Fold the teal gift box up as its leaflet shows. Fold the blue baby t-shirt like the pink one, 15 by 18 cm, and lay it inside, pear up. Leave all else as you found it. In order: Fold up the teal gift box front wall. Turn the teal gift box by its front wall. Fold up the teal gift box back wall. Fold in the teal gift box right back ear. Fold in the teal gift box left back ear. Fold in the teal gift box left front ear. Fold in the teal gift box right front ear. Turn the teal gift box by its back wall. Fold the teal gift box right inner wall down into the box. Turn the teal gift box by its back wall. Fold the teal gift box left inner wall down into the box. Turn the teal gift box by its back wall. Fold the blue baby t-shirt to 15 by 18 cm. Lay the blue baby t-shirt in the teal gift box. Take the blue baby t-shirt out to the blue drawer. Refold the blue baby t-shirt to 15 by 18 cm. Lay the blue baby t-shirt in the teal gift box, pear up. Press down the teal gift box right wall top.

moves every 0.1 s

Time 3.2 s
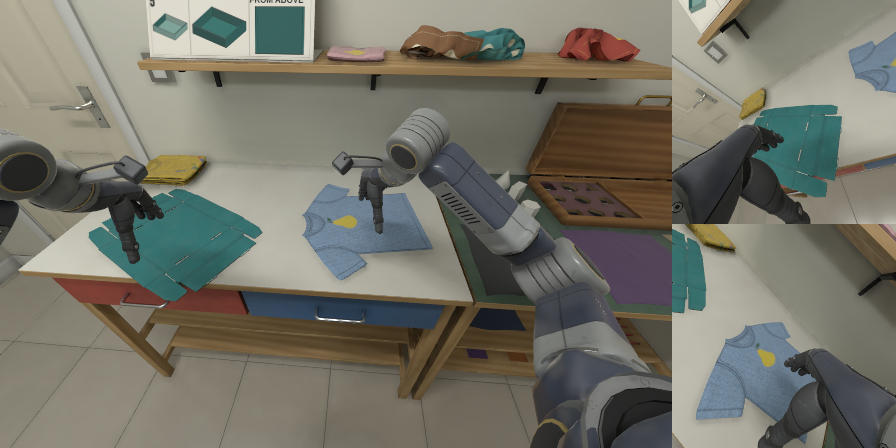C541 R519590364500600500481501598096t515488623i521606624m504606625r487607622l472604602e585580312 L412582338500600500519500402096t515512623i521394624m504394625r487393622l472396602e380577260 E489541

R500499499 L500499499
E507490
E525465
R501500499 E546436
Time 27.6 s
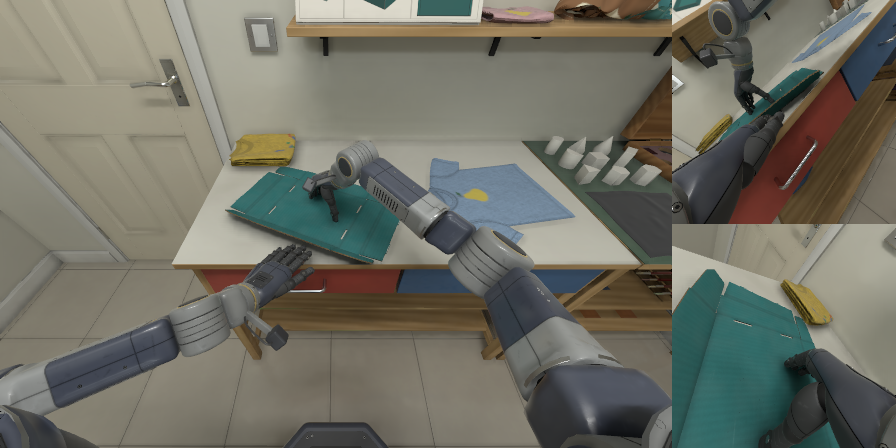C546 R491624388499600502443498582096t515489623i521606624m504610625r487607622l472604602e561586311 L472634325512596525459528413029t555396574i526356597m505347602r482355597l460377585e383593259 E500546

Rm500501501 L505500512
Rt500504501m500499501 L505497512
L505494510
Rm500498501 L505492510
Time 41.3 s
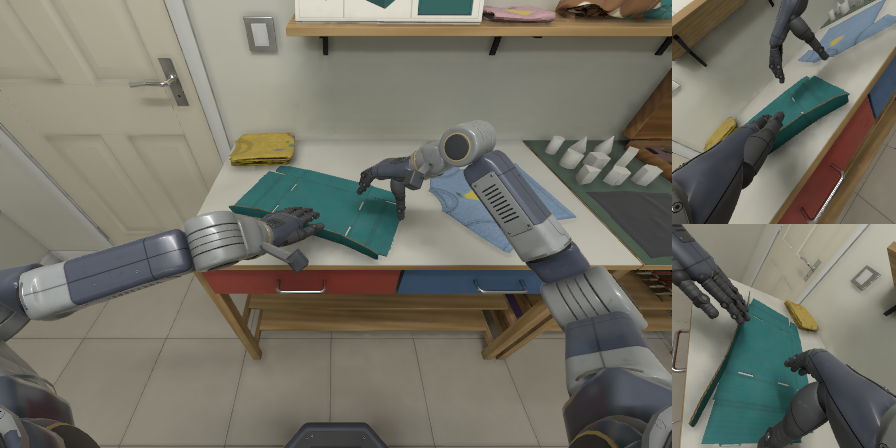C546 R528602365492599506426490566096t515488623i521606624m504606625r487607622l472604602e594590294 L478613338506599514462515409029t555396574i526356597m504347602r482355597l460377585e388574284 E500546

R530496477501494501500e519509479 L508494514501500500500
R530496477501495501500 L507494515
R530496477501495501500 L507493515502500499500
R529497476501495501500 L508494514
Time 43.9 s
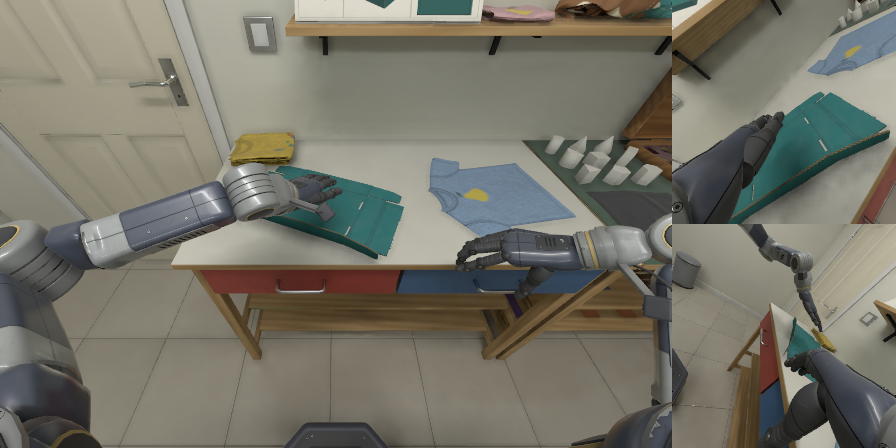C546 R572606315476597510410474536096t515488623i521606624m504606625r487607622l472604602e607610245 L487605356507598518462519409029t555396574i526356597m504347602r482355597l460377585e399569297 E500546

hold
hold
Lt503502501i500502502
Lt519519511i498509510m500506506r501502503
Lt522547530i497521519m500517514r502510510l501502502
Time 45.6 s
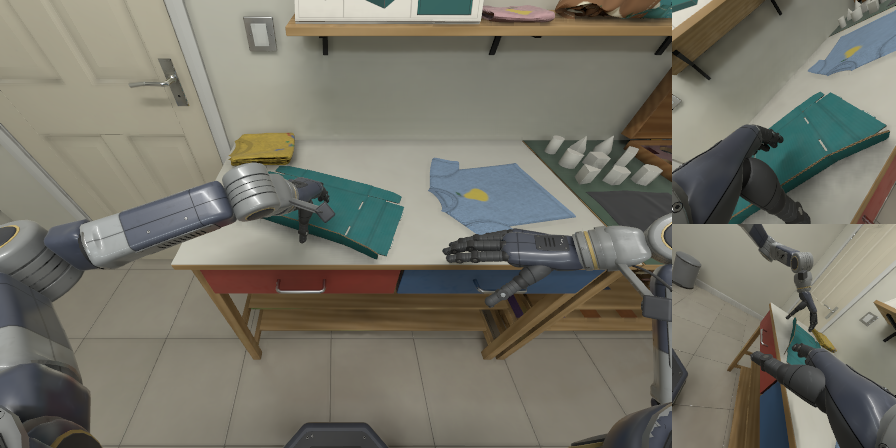C546 R572606315476597510410474536049t579576590i526637604m504644611r484634608l465614596e607610245 L487605356507598518462519409096t515512623i521394624m504393625r488393622l473397603e399569297 E500546

Rt478540476m501511491r498510492l493511489
Rt483517491i501505495m500508492r499508492
Rt491506497r499506493l499500499
Rl500501499 L500501499i500504502r500504500l499501501
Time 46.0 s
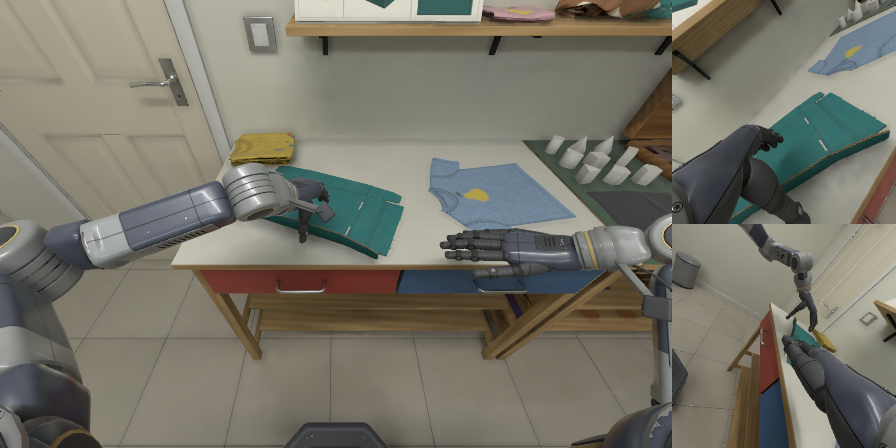C546 R572606315476597510410474536030t557603575i527644597m504653602r483644599l461618591e607610245 L487605356507598518462519409096t515512623i521394624m504393625r488393622l473397603e399569297 E500546

Ri500501498l499503496 L500504499t500494502i500507502m500502500
Ri500501498l499503496 L500507500t500495501i500507501m500505500r500505500l500504502
Rl499503497 L500509501t500496501i500502500r500505500
Ri500501498l499503496 L500509501t500495500i500504499m500510500r500505500
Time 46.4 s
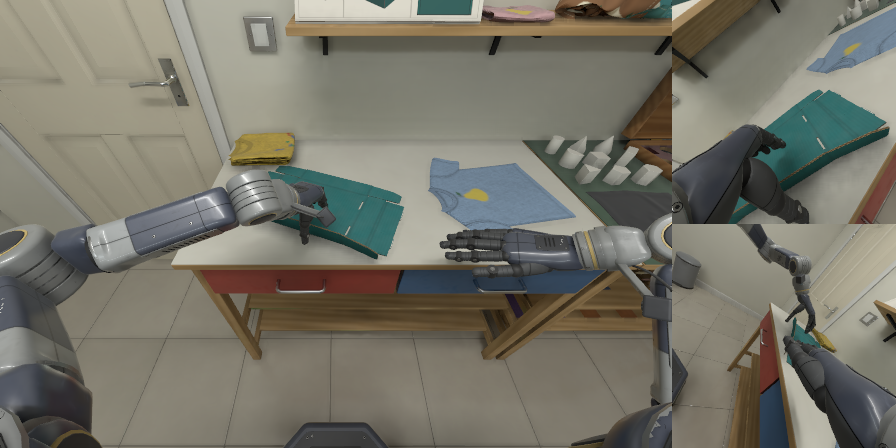C546 R572606315476597510410474536029t556604574i526642599m504653602r482645597l460620589e607610245 L487609357507598518462519409090t515507624i521405627m504398625r488400622l472401605e399571297 E500546

Rl500503496 L500510500t500495500m500505500r500505500
L500511500t500489500i500504498m500509500r500510500l500505503
L500510501t500495500i501504499m500505500r500505500l500506503
L500510501t500491500i500506500m500510500r500509500l500496498
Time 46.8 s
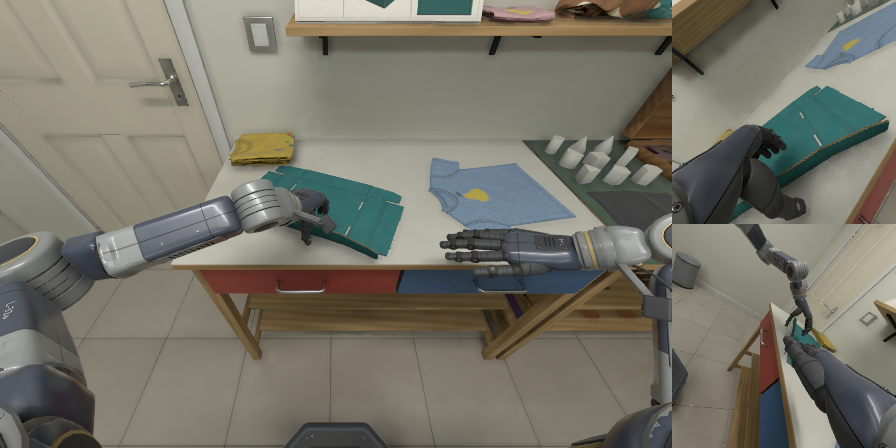C546 R572606315476597510410474536029t556604574i526641600m504653602r482645597l461620588e607610245 L488613358507598518462519409073t515498625i521410626m504408625r488409622l472406608e400574296 E500546

L500510501t500496500i500504500m500505500r500505500e501503500
L500509501t500490500i500504500m500510500r500505500
L500508501t500496500i500503500m500505500r500505500
L500507500t500497500i500504500m500505500r500505500
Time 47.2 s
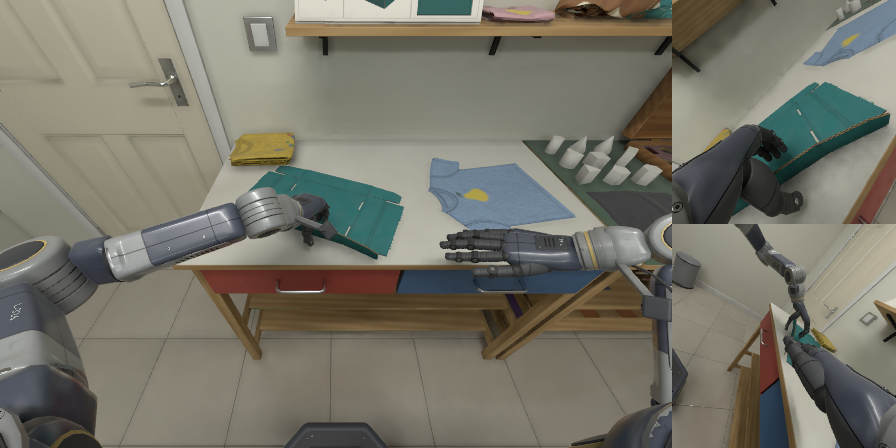C546 R572606315476597510410474536029t556604574i526641600m504653602r482645597l461620588e607611244 L488618358507598518462519409058t515490625i521415626m504417626r488416622l472398604e400576296 E500546

Lt500497500i500504500m500503500
Lt499500500i500499500m500501500
Lt500495500i500501500m500502500r500505500
Lt500497500i500504500m500505500l500504502
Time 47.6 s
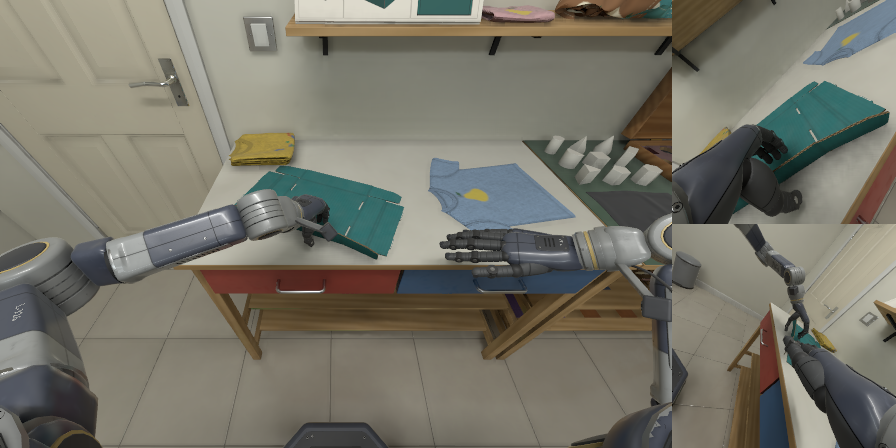C546 R572606315476597510410474536029t556604574i526641600m504653602r482645597l461620588e607611244 L488618358507598518462519409053t515487625i521417626m504420626r488421622l472398604e400577296 E500546

Lt500497500r500505500
Lt500497500i500505500m500505500r500505500
Lt500497500i500505500m500506500r500505500l500502501
Lt500497500i500506500r500505500
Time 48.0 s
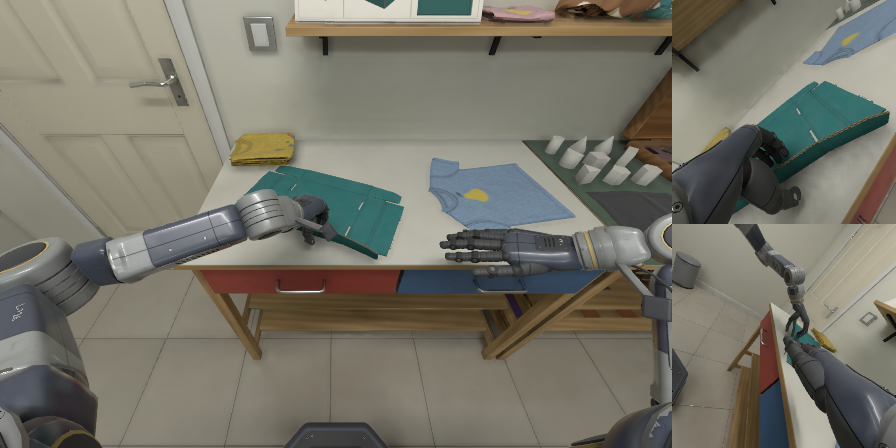C546 R572606315476597510410474536029t556604574i526641600m504653602r482645597l461621588e607611244 L488618358507598518462519409042t515483625i521424626m504427626r488427622l472403606e400577296 E500546

Lt500497500i500506500m500506500r500505500l500502501
Lt500496500i500506500m500506500r500505500l500503501
Lt500496500i500506500m500506500r500505500l500503501
Lt500496500i500506500m500506500r500505500l500502501
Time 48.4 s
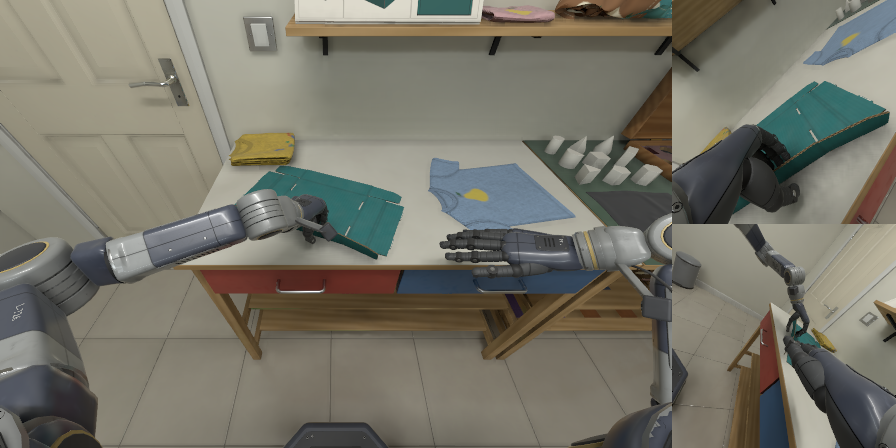C546 R572606315476597510410474536029t556604574i526641600m504653602r482645597l461621588e607611244 L488618358507598518462519409031t515479625i521432626m504435626r488433622l472406607e400577296 E500546

Lt500496500i500507500m500506500r500505500l500507502
Rl499502497 Lt500495500i500507500m500506500r499505500l500510502
Lt500495500i500507500m500506500r499505500
Lt500495500i500507500m499506500r500505500l500505500
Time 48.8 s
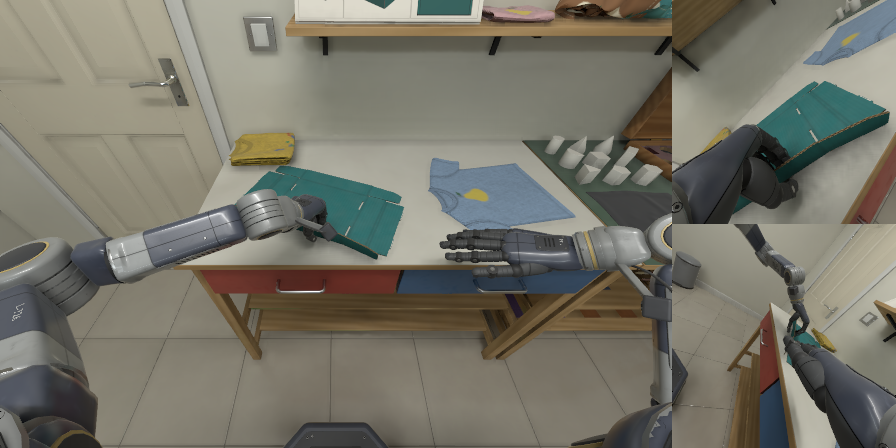C546 R572606315476597510410474536029t556604574i526641600m504653602r482645597l461620588e607611244 L488618358507598518462519409017t515474625i521441626m504442626r487440622l472416609e400577296 E500546

Lt500495500i500507500m499506500r500506500l500504500
Lt500495499i500507499m500506499r500506500l500504500
Lt500495499i500506499m500505499r500506500l500504500
Lt500495500r500505500l500504500
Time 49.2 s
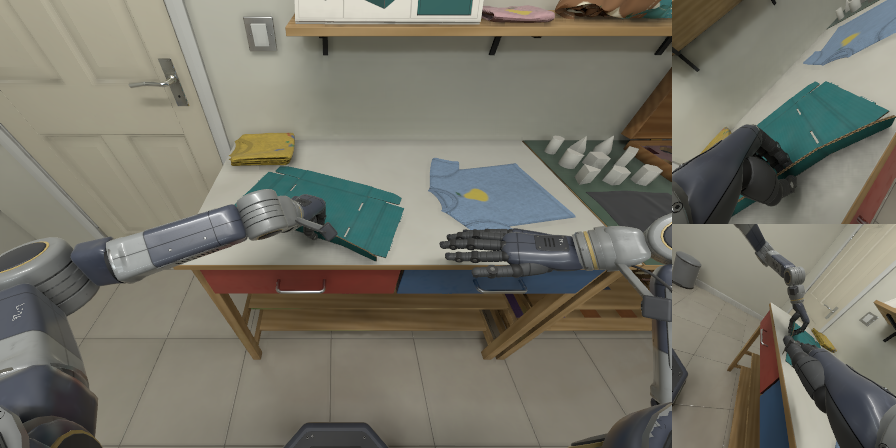C546 R572606315476597510410474536029t556604574i526641600m504653602r482645597l461620588e607611244 L488618358507598518462519409004t516468624i521449625m504449625r487447622l472421609e400577296 E500546

Ll500504500
Lt499497500l500505500
Lt500499500r500502500l501506500
Lt500494498i500503499m501502499r500504500l501513500
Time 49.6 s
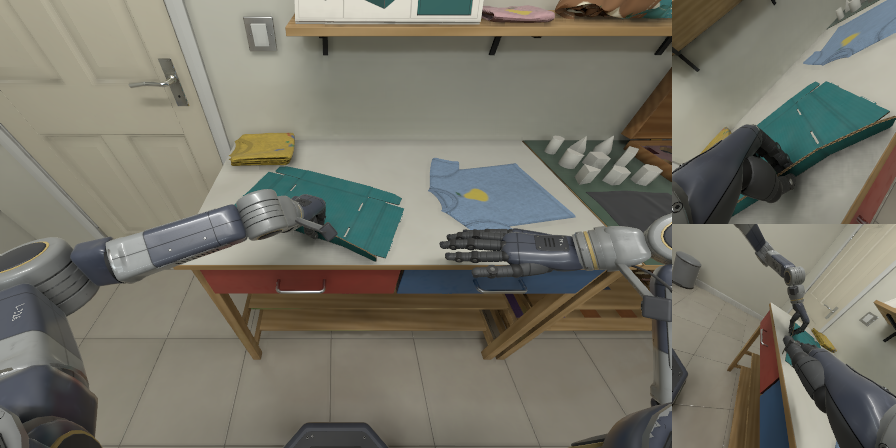C546 R572606315476597510410474536029t556604574i526641600m504653602r482645597l461620588e607611245 L488618358507598518462519409002t515466625i521449625m504449625r487450622l472428609e400577296 E500546

Lt501489496i500506497m501503498l500519500
Lt501486495i499507497m501504498r501503498l500521500
Lr501504498
hold
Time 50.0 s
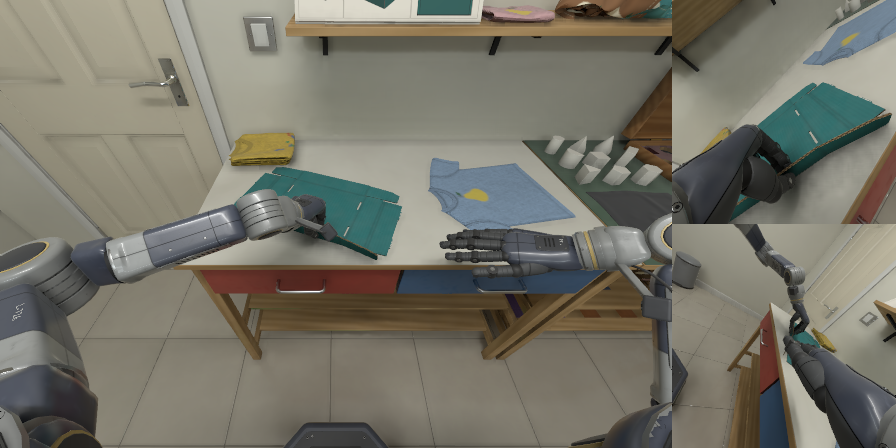C546 R572606315476597510410474536029t556604574i526641600m504653602r482645597l460621588e607611244 L488618358507598518462519409000t515464624i520450625m505450625r487451622l472450610e400577296 E500546

Lr501502499
Lr501503499
hold
hold
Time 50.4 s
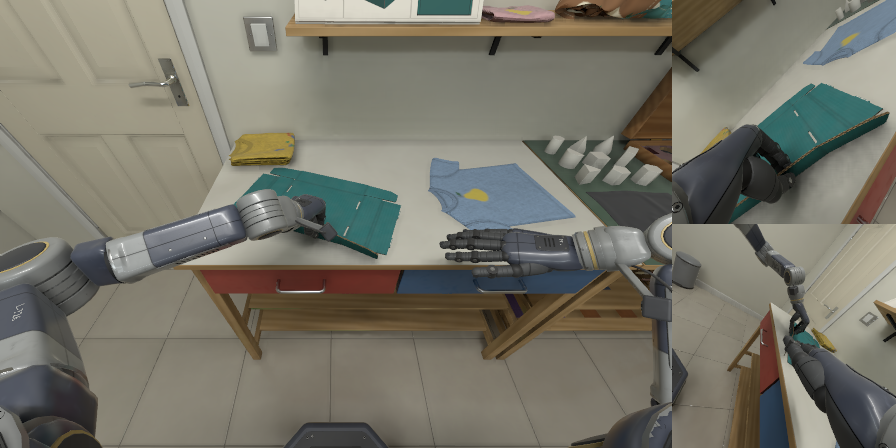C546 R572606315476597510410474536029t556604574i526641600m504653602r482645597l460621588e607611244 L488618358507598518462519409000t515464624i520450625m505450625r488452622l472451610e400577296 E500546

L497499497500503500500
L494499493500506500500
L492499491500508500500
L492500491500509499500
